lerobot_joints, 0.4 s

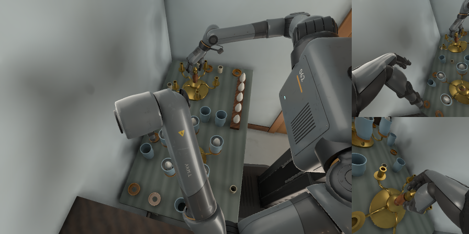R joints -24 60 8 104 80 -50 -36, 422 -488 177, 0 -2 -100, 88 48 -1, 34, tips 17 22 123, 26 72 125, 6 72 125, -13 40 66. L joints 53 35 -22 114 65 -96 12, 558 48 525, 1 -1 -100, -62 78 -1, 96, tips 17 13 122, 29 -106 123, 6 -107 125, -13 -40 67. Torso joints 850. Base. Camera 394 319 1018, 12 -51 -86, -99 -9 -8
{"right_j1.pos": -23.5, "right_j2.pos": 60.2, "right_j3.pos": 7.8, "right_j4.pos": 104.3, "right_j5.pos": 79.8, "right_j6.pos": -49.6, "right_j7.pos": -35.7, "right_grip.pos": 35, "right_thumb_x.pos": 16.9, "right_thumb_y.pos": 21.7, "right_thumb_z.pos": 123.2, "right_index_x.pos": 25.8, "right_index_y.pos": 71.6, "right_index_z.pos": 124.7, "right_middle_x.pos": 5.6, "right_middle_y.pos": 72.3, "right_middle_z.pos": 124.5, "right_ring_x.pos": -13.1, "right_ring_y.pos": 40.3, "right_ring_z.pos": 66.4, "left_j1.pos": 53.5, "left_j2.pos": 35.3, "left_j3.pos": -22.3, "left_j4.pos": 113.6, "left_j5.pos": 65.0, "left_j6.pos": -95.7, "left_j7.pos": 11.7, "left_grip.pos": 100, "left_thumb_x.pos": 16.9, "left_thumb_y.pos": 13.0, "left_thumb_z.pos": 121.8, "left_index_x.pos": 29.1, "left_index_y.pos": -106.0, "left_index_z.pos": 123.5, "left_middle_x.pos": 5.6, "left_middle_y.pos": -106.9, "left_middle_z.pos": 124.6, "left_ring_x.pos": -13.1, "left_ring_y.pos": -40.1, "left_ring_z.pos": 67.0, "t1.pos": 849.8, "forward.pos": 0.0, "left.pos": 0.0, "turn_left.pos": 0.0}

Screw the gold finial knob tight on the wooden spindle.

{"right_j1.pos": -1.1, "right_j2.pos": 63.2, "right_j3.pos": -2.0, "right_j4.pos": 82.7, "right_j5.pos": 100.7, "right_j6.pos": -81.7, "right_j7.pos": -89.3, "right_grip.pos": 35, "right_thumb_x.pos": 17.1, "right_thumb_y.pos": 22.0, "right_thumb_z.pos": 123.3, "right_index_x.pos": 25.4, "right_index_y.pos": 71.4, "right_index_z.pos": 124.7, "right_middle_x.pos": 5.6, "right_middle_y.pos": 73.1, "right_middle_z.pos": 124.3, "right_ring_x.pos": -13.3, "right_ring_y.pos": 40.1, "right_ring_z.pos": 65.8, "left_j1.pos": 53.5, "left_j2.pos": 35.3, "left_j3.pos": -22.3, "left_j4.pos": 113.6, "left_j5.pos": 65.1, "left_j6.pos": -95.7, "left_j7.pos": 11.7, "left_grip.pos": 100, "left_thumb_x.pos": 16.9, "left_thumb_y.pos": 12.7, "left_thumb_z.pos": 122.0, "left_index_x.pos": 29.1, "left_index_y.pos": -106.0, "left_index_z.pos": 123.5, "left_middle_x.pos": 5.6, "left_middle_y.pos": -106.9, "left_middle_z.pos": 124.6, "left_ring_x.pos": -12.9, "left_ring_y.pos": -40.2, "left_ring_z.pos": 66.9, "t1.pos": 849.8, "forward.pos": 0.0, "left.pos": 0.0, "turn_left.pos": 0.0}
